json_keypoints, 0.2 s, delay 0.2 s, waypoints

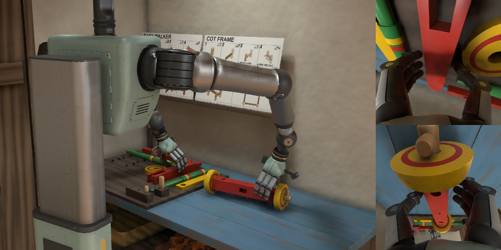R 621 -296 63, 1 31 -95, -100 2 -1, 61, tips 0 -40 145, 23 38 146, 0 38 146, -23 38 147. L 700 178 52, 25 -28 -93, 20 95 -23, 64, tips 0 41 145, 23 -40 146, 0 -40 146, -23 -39 146. Base. Camera -1014 -947 731, 83 51 -23, 53 -85 0
{"right": {"points": [619.0, -333.3, 176.8, 660.9, -297.1, 63.0, 580.1, -295.4, 62.4], "thumb": [0.0, -40.1, 144.7], "index": [23.0, 38.4, 146.4], "middle": [0.0, 38.4, 146.5], "ring": [-23.0, 38.4, 146.5]}, "left": {"points": [670.3, 211.6, 163.2, 708.4, 218.0, 42.1, 691.6, 138.4, 61.5], "thumb": [0.0, 41.4, 144.8], "index": [23.0, -39.6, 146.5], "middle": [0.0, -39.9, 146.5], "ring": [-23.0, -39.4, 146.4]}, "base": [0.0, 0.0, 0.000]}

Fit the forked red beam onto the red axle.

{"right": {"points": [618.4, -334.2, 176.8, 661.1, -297.9, 62.9, 578.8, -296.2, 62.4], "thumb": [0.0, -41.4, 144.7], "index": [23.0, 38.8, 146.4], "middle": [0.0, 38.8, 146.5], "ring": [-23.0, 38.8, 146.5]}, "left": {"points": [670.0, 211.5, 157.9, 708.7, 216.8, 36.9, 691.7, 137.1, 57.1], "thumb": [0.0, 41.8, 144.9], "index": [23.0, -40.3, 146.6], "middle": [0.0, -40.0, 146.9], "ring": [-23.0, -40.2, 146.5]}, "base": [0.1, 0.2, 0.001]}
